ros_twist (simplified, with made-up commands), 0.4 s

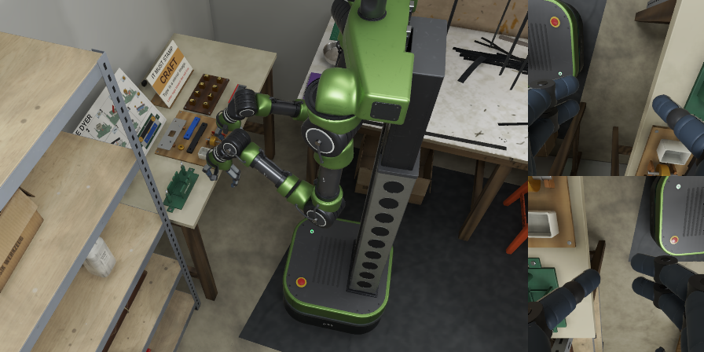R 466 -55 949, 0 0 -100, -100 0 0, 27, tips 0 -22 145, 12 21 146, -12 21 146. L 457 100 928, -1 0 -100, 100 -2 -1, 64, tips 0 41 145, 12 -40 146, -12 -40 146. Base. Camera 18 1049 2369, 17 -56 -81, -97 -23 -4

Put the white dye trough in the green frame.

right_twist: {linear: {x: 0.000, y: -0.001, z: 0.000}, angular: {x: 0.00, y: 0.00, z: 0.00}}
right_gripper: {position: 0.027}
right_thumb: {thumb_x: 0.000, thumb_y: 0.000, thumb_z: 0.000}
right_index: {index_x: 0.000, index_y: 0.000, index_z: 0.000}
right_middle: {middle_x: 0.000, middle_y: 0.000, middle_z: 0.000}
left_twist: {linear: {x: 0.000, y: 0.000, z: 0.000}, angular: {x: 0.00, y: 0.00, z: 0.00}}
left_gripper: {position: 0.064}
left_thumb: {thumb_x: 0.000, thumb_y: 0.000, thumb_z: 0.000}
left_index: {index_x: 0.000, index_y: 0.000, index_z: 0.000}
left_middle: {middle_x: 0.000, middle_y: 0.000, middle_z: 0.000}
cmd_vel: {linear: {x: 0.202, y: -0.080}, angular: {z: -0.151}}
